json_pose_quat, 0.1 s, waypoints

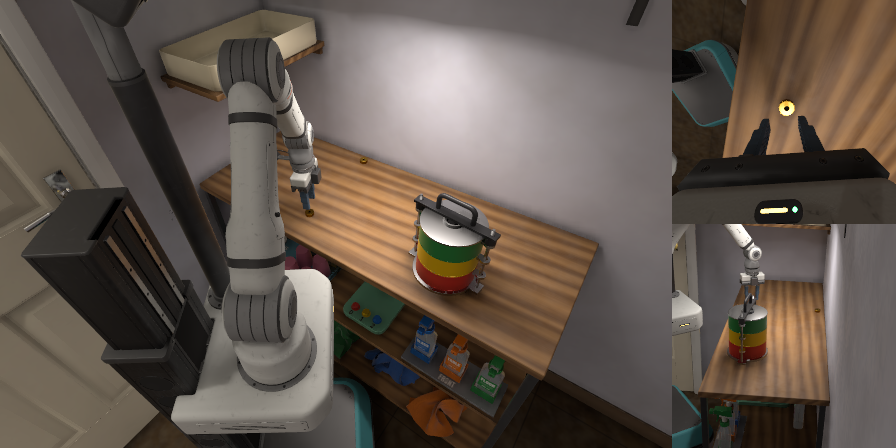R 96 495 65, 0 -1 -100, 25 97 0, 40. Base. Camera 236 -379 810, -5 72 -70, 100 0 -7
{"arm": {"position": [0.096, 0.495, 0.065], "rotation": [0.002, 0.127, 0.992, -0.003], "gripper": 0.040}, "base": [0.000, 0.000, 0.000]}

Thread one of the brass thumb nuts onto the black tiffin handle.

{"arm": {"position": [0.091, 0.499, 0.053], "rotation": [-0.002, 0.122, 0.993, -0.003]}, "base": [0.000, 0.000, -0.001]}
